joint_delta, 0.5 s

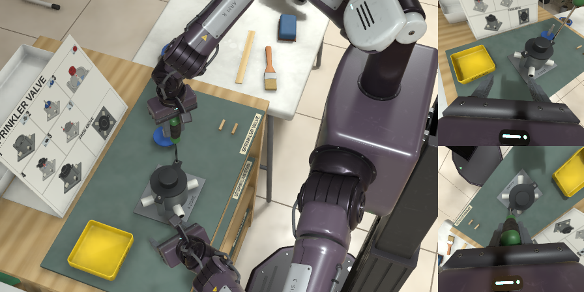R joints 124 2 -131 91 -49 32 -141, 493 -6 254, 0 0 -100, 64 76 0, 29. L joints -15 80 -32 125 -2 -15 -121, 422 215 129, 63 -43 -64, -56 -83 0, 76. Torso joints 817. Base. Camera 91 801 1434, 19 -55 -81, -94 -35 1

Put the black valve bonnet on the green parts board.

R536590514555497505523471 L587369482518398387468500 B500500500
